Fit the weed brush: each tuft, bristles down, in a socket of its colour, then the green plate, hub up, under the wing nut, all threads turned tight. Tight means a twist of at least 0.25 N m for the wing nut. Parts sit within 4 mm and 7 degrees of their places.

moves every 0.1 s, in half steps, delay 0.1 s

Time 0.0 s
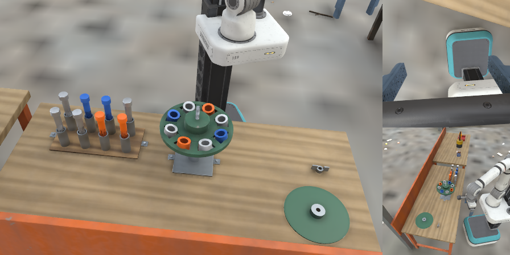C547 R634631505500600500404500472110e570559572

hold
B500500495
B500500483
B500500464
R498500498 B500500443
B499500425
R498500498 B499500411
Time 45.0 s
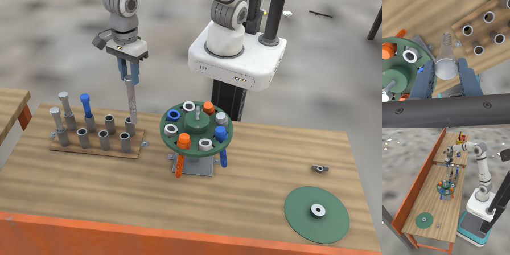C547 R470659446503599490416508554031e520565524

R609476479492500497500
R609478479492500497500
R609478479494500497500
R610478477494500497500
R608480477494500497500
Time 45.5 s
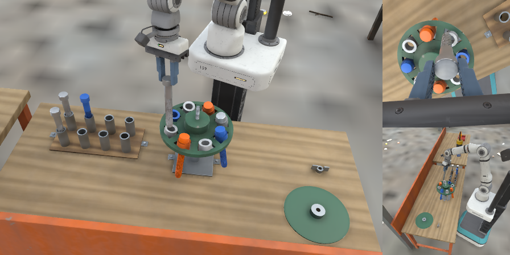C547 R495654441504599485416512554031e530562529

R601494478494500497500
R587510478494500497500
R557526481
R526530487
R505520495
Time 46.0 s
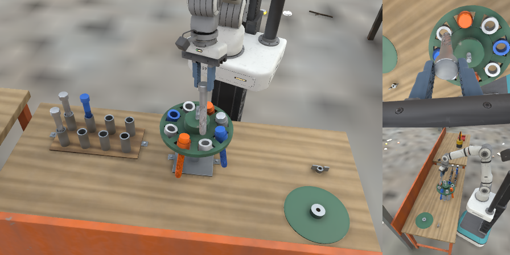C547 R518654435506598481417516553031e536561530

hold
hold
R500498502
hold
R502506500
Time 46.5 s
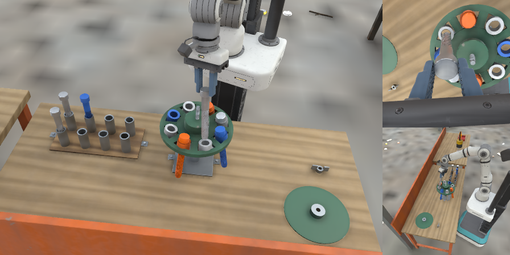C547 R519657435506598481417516553031e536561529

R504516498
R504532497
R505542493
R503558490
R504574484
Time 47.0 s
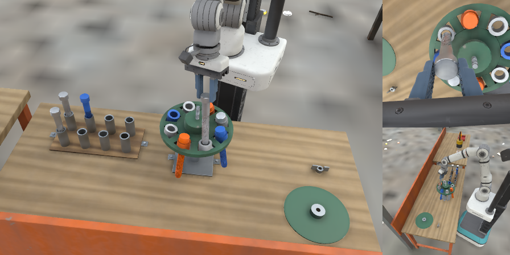C547 R520665433506598481417516553031e535563524

R504594480
R505602478
R505600478
R504590482
R504572486
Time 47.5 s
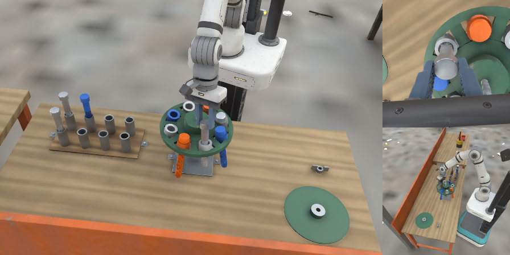C547 R520687429506598481417516553031e532569510

R503552490
R503530494498500500514
hold
R500502502500500500500
hold
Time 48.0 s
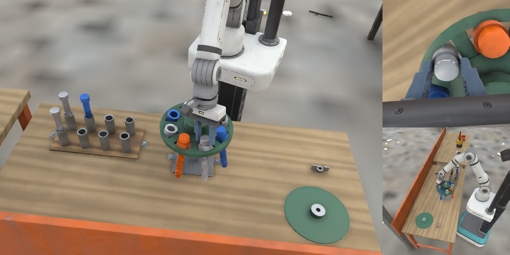C547 R521699426506598480417516553041e531574502

R500500500
hold
hold
hold
R500484504
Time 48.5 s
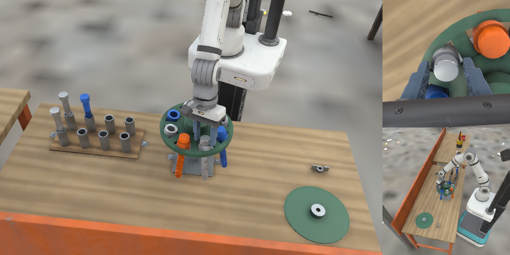C547 R521699426506598480417516553045e531574501

R495466509
R477446521
R456440533502500500500
R428458542504500500500
R408484545506500503500
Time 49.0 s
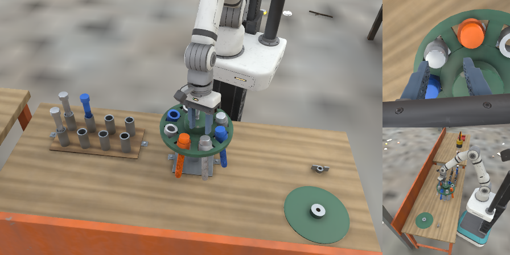C547 R515689431506598481417516553045e530570509

R398502548508500503500
R396504548
R396504548506500503500
R396504548506500503500
R396506548508500503500
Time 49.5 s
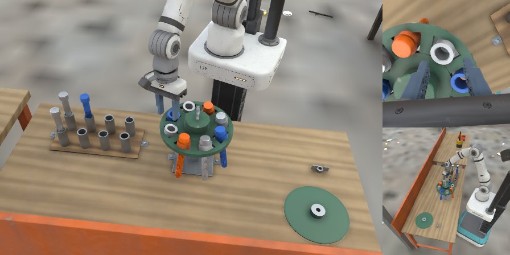C547 R489688444505599486416512554045e521569514

R395506550508500503500
R396504548506500503500
R398504548506500503500
R398504548506500503500
R398504548508500503500
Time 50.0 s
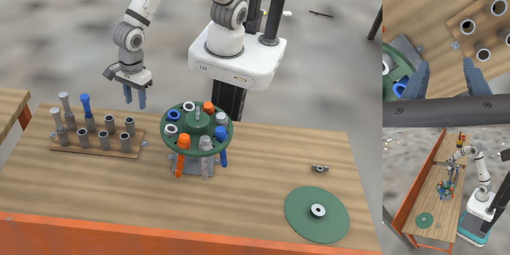C547 R463690456503600491416508554045e509572516

R396504548508500503500
R396504548506500503500
R396504548506500503500
R398504548506500503500
R400504546506500503500
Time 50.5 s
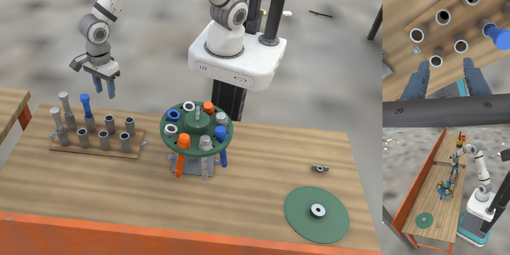C547 R436691469502600496416503554045e496577518

R406504545506500503500
R425502533
R451502522504500502500
R476500511
hold
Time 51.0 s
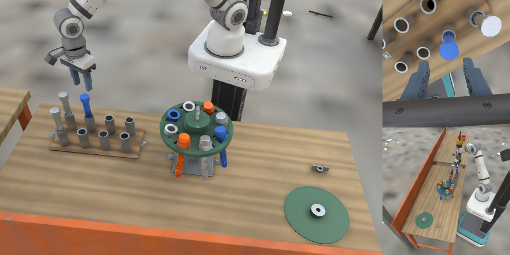C547 R417692478500600500416500554045e485584520

hold
hold
hold
R500514498
R500530498
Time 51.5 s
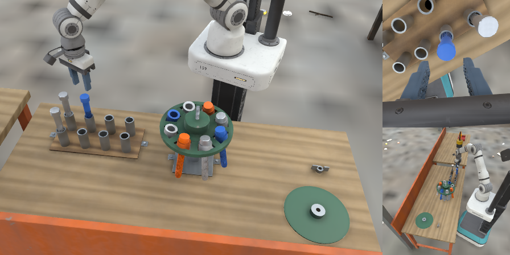C547 R417692477500600500416500554045e484584520

R500550500
R500558500
R502554500
R500540500500500500475
R500522500
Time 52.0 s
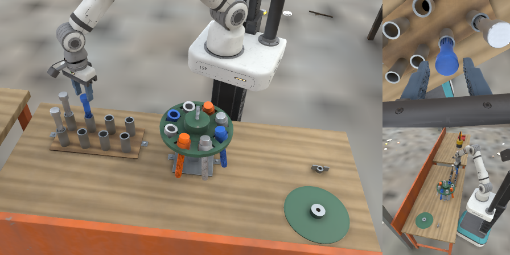C547 R418704477500600500416500554045e481589517

hold
hold
hold
hold
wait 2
R500484500
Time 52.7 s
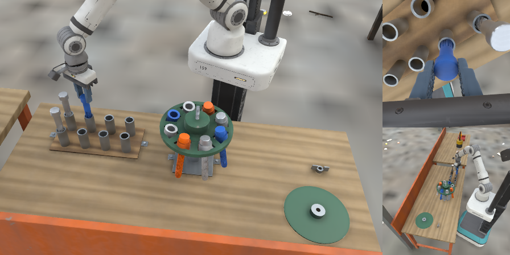C547 R417706477500600500416500554030e480590517

R500466500
R500434500
R500410500
R500394500
R506392501
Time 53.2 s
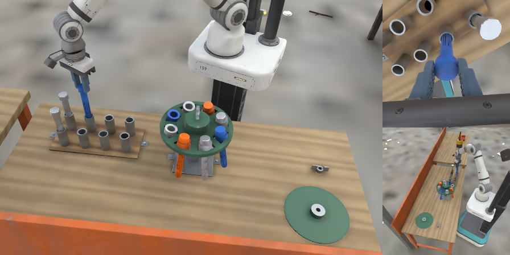C547 R417692477500600500416500554030e484585519

R525400495500500502500
R548414486502500504500
R575438479503500504500
R592458473503500504500
R600470472503500504500
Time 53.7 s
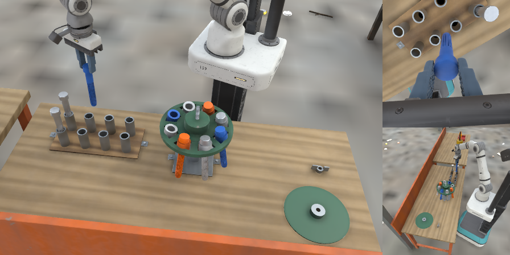C547 R428671474497600502416497554030e497574524

R602472472503500506500
R602472472503500506500
R602472472503500504500
R602472472503500504500
R602472470502500504500
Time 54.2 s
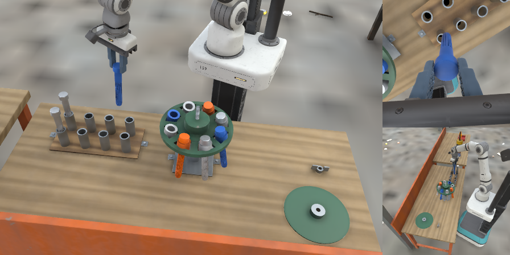C547 R457663466491599505416490554030e517565527

R602472470502500504500
R600472472503500504500
R600472472503500506500
R600472470503500506500
R602470470503500506500
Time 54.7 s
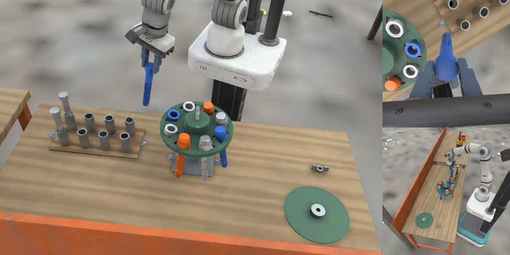C547 R480656459486599507417485554030e528562530

R600474472503500504500
R594488475502500504500
R581504478502500504500
R550522486
R519530496
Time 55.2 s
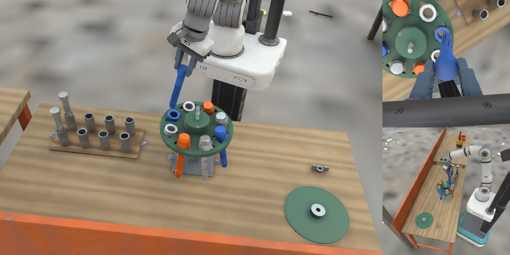C547 R504654452481598509418479553030e536561530

R500524502
hold
hold
hold
hold
R496512503
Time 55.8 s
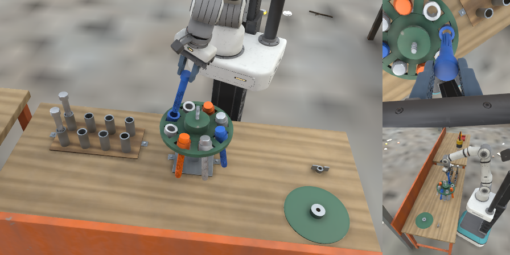C547 R504657452482598509418480553030e536561529

R493526505
R491540505
R491548505
R487568507
R481588508
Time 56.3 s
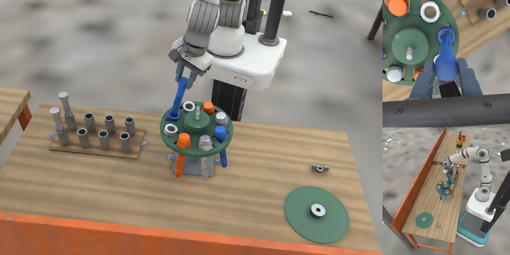C547 R502668453482598509418479553030e534562525

R479602510
R479604510
R481596510
R481584508
R485562504
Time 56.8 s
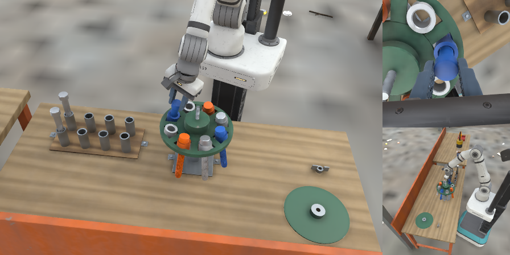C547 R497693456482598510418479553030e528569512

R492540503500500500515
R496520502
hold
hold
hold
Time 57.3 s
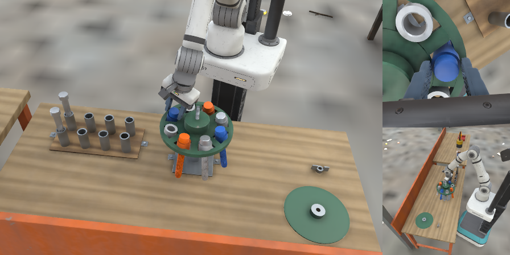C547 R496699456482598510418479553045e526571508

hold
hold
hold
R500498500
R502484498
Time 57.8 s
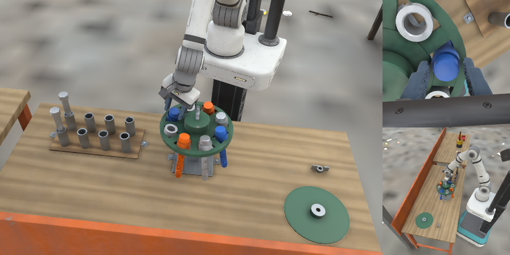C547 R496699456482598510418479553045e526571509

R502468496
R486448496
R462440497498500498500
R428458499498500496500
R401486502497500494500
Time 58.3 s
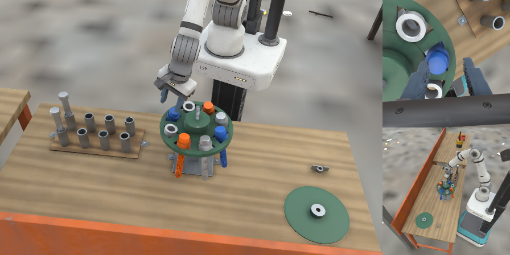C547 R491688455483598509418481553045e527568514

R389504503497500494500
R387506504497500494500
R389504505498500496500
R389506505498500496500
R387506502497500496500
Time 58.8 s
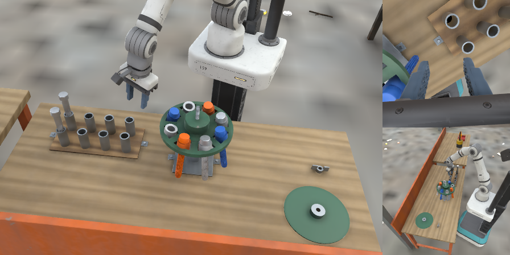C547 R463689456488599507417486554045e514572513

R387504504497500496500
R389504505497500496500
R389504503497500496500
R389506503497500494500
R387504504497500494500
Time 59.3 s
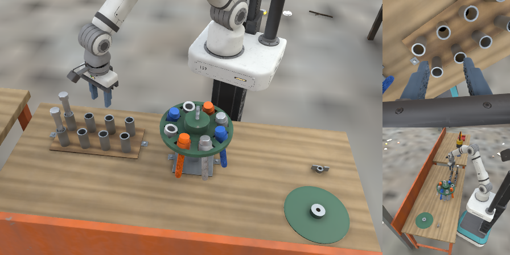C547 R432690458494600503416493554045e494583510

R389506505497500496500
R389504505497500496500
R391504505497500496500
R397504504497502496500
R421504503
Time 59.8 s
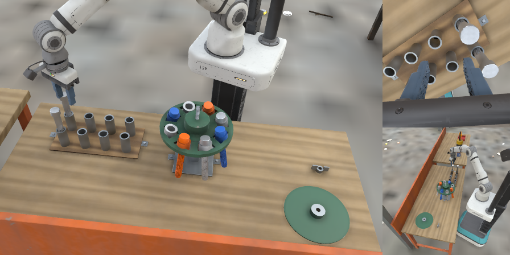C547 R406691459499600501416499554045e479595509

R449502502498500498500
R476500501
hold
hold
hold
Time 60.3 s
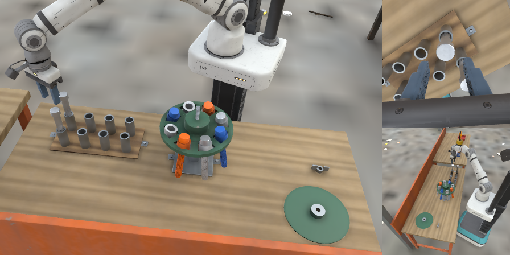C547 R397692459500600500416501554045e471605509

hold
R500512498
R500528498
R502550498
R502558500
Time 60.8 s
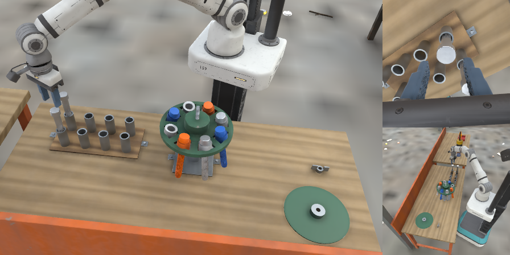C547 R397697459500600500416500554045e470607508

R500552500
R500540500
R500520500
hold
R500500500
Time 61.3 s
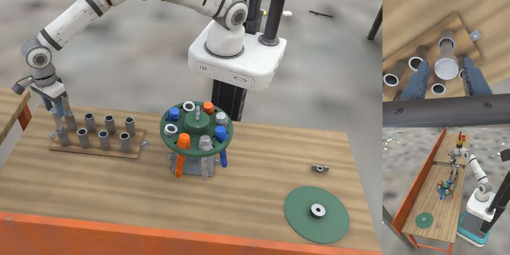C547 R397706459500600500416500554045e469611507

R500500500500500500475
R500502500
hold
hold
hold
hold
